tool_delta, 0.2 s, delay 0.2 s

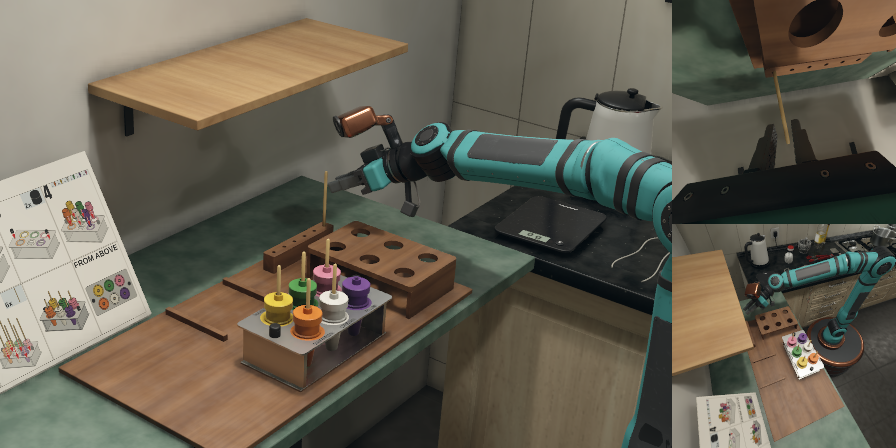R 42 851 1943, -78 48 40, -46 0 -89, 21. Camera 1885, 2 43 90, 100 -4 0

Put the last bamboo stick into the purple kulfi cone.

R500500526500501501500
